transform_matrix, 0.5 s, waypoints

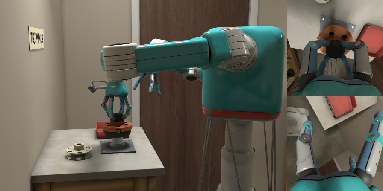R 433 -181 167, 29 32 -90, 72 -70 -1, 126, tips 0 -73 123, 96 0 108, 0 73 123, -97 0 108. L 429 168 119, -1 0 -100, 99 -11 -1, 40, tips 0 26 122, 26 0 122, 0 -27 122, -27 0 122. Base. Camera 19 1260 388, 27 -95 -16, -96 -27 0
right matrix: 0.633 0.717 0.292 0.433 0.642 -0.697 0.318 -0.181 0.432 -0.014 -0.902 0.167; gripper: 0.126; thumb: 0.000 -0.073 0.123; index: 0.096 0.000 0.108; middle: 0.000 0.073 0.123; ring: -0.097 0.000 0.108
left matrix: 0.109 0.994 -0.009 0.429 0.994 -0.109 0.001 0.168 0.000 -0.009 -1.000 0.119; gripper: 0.040; thumb: 0.000 0.026 0.122; index: 0.026 0.000 0.122; middle: 0.000 -0.027 0.122; ring: -0.027 0.000 0.122
base: 0.000 0.000 0.000

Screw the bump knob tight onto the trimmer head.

right matrix: 0.633 0.717 0.293 0.432 0.642 -0.697 0.318 -0.181 0.432 -0.013 -0.902 0.168; thumb: 0.000 -0.072 0.123; index: 0.096 0.000 0.109; middle: 0.000 0.072 0.123; ring: -0.097 0.000 0.109
left matrix: 0.900 0.435 -0.006 0.428 0.435 -0.900 -0.002 0.169 -0.006 -0.001 -1.000 0.121; gripper: 0.025; thumb: 0.000 -0.001 0.106; index: -0.011 0.000 0.097; middle: 0.000 0.013 0.095; ring: 0.012 0.000 0.096
